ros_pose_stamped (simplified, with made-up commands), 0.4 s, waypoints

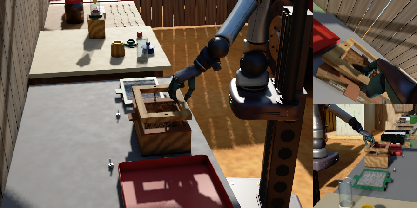R 374 278 153, 13 2 -99, 97 19 13, 20, tips 15 30 123, 24 65 126, 6 66 125, -10 43 56, -22 42 51. Base. Camera 399 1802 870, 4 -90 -44, -100 -4 0
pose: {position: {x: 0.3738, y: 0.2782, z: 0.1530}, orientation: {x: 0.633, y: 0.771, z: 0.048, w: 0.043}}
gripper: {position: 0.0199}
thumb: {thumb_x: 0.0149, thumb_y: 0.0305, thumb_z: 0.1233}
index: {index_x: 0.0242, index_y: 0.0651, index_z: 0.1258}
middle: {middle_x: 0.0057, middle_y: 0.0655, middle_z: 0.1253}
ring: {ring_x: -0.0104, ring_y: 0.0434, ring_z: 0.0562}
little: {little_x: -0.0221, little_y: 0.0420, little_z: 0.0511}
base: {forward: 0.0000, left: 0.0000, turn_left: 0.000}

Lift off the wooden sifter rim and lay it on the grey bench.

pose: {position: {x: 0.3742, y: 0.2789, z: 0.1651}, orientation: {x: 0.633, y: 0.772, z: 0.049, w: 0.045}}
gripper: {position: 0.0056}
thumb: {thumb_x: 0.0181, thumb_y: 0.0597, thumb_z: 0.1111}
index: {index_x: 0.0207, index_y: 0.0461, index_z: 0.1188}
middle: {middle_x: 0.0053, middle_y: 0.0503, middle_z: 0.1190}
ring: {ring_x: -0.0106, ring_y: 0.0437, ring_z: 0.0561}
little: {little_x: -0.0214, little_y: 0.0412, little_z: 0.0517}
base: {forward: -0.0003, left: -0.0002, turn_left: 0.000}
